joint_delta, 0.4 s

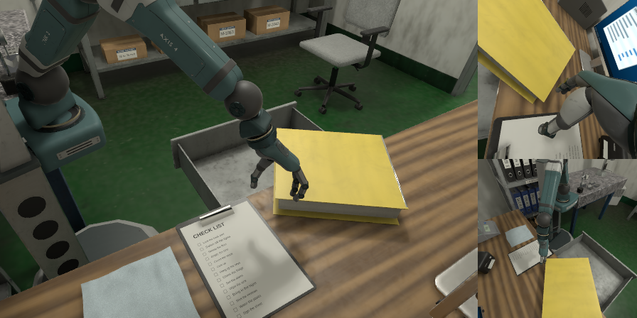R joints 65 35 94 22 -14, 320 -545 277, -19 5 -98, 59 -80 -16, 83, tips 15 0 124, 21 94 126, 4 102 125. Torso joints 547. Camera -124 -858 826, 55 53 -65, 71 -71 2

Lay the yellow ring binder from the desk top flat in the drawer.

R429449546496204513t500485498i501514496m500508499
